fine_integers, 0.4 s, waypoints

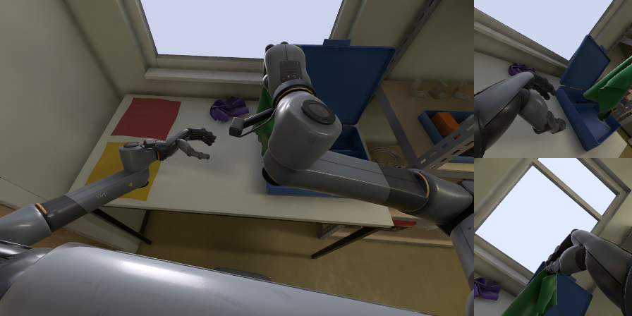R 513 10 1219, 71 12 -70, 69 12 72, 0, tips 15 40 125, 24 48 124, 6 52 125, -13 47 121. L 502 176 943, 0 -94 -35, -100 0 0, 56, tips 17 -11 124, 27 -83 125, 6 -83 125, -16 -83 121. Base. Head 10 56. Camera 121 12 1479, 55 10 -83, 17 -99 0
51278,986,121864,16137,19193,8126,0,1491,3993,12493,2354,4781,12401,560,5182,12534,-1258,4719,12069,50247,17614,94307,14664,-14679,10206,5584,1689,-1068,12370,2683,-8283,12488,560,-8320,12453,-1579,-8270,12110,0,0,0,1730,9781

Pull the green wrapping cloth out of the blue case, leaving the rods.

51207,1016,121871,16137,19182,8128,48,2081,7216,11124,2278,3368,11793,560,4260,12076,-1303,4708,12071,50134,17619,94367,14659,-14674,10218,5589,1695,-1048,12369,2656,-8239,12483,560,-8331,12451,-1599,-8288,12112,2,0,1081,1724,9783
